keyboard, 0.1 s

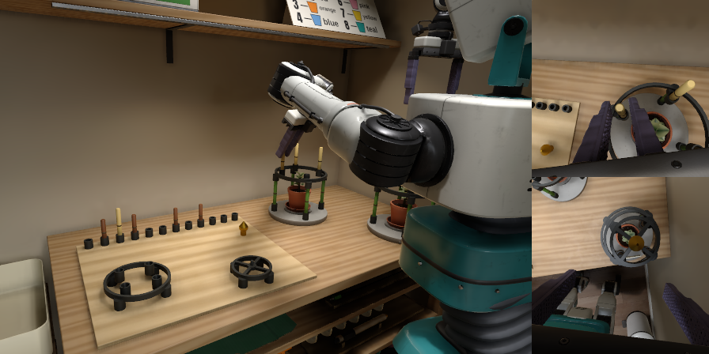R 466 52 1022, 0 100 0, 96 0 28, 128. L 71 255 1177, -36 86 35, 70 0 71, 26. Base. Camera 483, 1 28 96, 100 -5 0

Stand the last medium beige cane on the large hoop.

L> d2 r11 s2
